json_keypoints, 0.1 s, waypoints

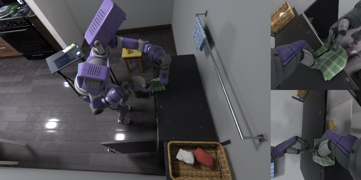R 426 -42 857, 81 58 6, 49 -62 -61, 0, tips 13 37 125, 19 49 125, 3 49 127, -13 47 122. L 504 -28 854, 0 34 -94, 1 94 34, 0, tips 17 -40 125, 19 -53 126, 4 -48 125, -13 -47 122. Base. Camera 439 -645 1750, -15 52 -84, 99 4 -15
{"right": {"points": [328.6, -112.0, 850.2, 421.1, -36.0, 863.1, 430.9, -48.5, 850.9], "thumb": [13.1, 37.2, 125.5], "index": [18.8, 49.4, 125.1], "middle": [3.0, 48.6, 126.5], "ring": [-12.7, 46.9, 121.8]}, "left": {"points": [504.5, -69.7, 966.4, 504.2, -19.0, 857.2, 504.1, -37.8, 850.3], "thumb": [16.9, -40.0, 124.9], "index": [19.3, -53.0, 126.3], "middle": [4.3, -48.1, 124.9], "ring": [-12.8, -47.0, 121.9]}, "base": [0.0, 0.0, 0.000]}

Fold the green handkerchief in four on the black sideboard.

{"right": {"points": [325.0, -123.5, 832.0, 420.5, -52.2, 848.9, 429.4, -63.5, 834.3], "thumb": [17.5, 64.1, 114.6], "index": [19.7, 34.6, 119.1], "middle": [4.5, 40.6, 122.2], "ring": [-12.7, 46.8, 121.8]}, "left": {"points": [504.7, -91.9, 948.7, 504.7, -33.2, 843.6, 504.8, -51.4, 835.3], "thumb": [17.1, -64.1, 114.6], "index": [19.5, -34.9, 118.9], "middle": [5.0, -42.7, 121.7], "ring": [-12.7, -47.8, 121.5]}, "base": [0.1, 0.0, 0.000]}
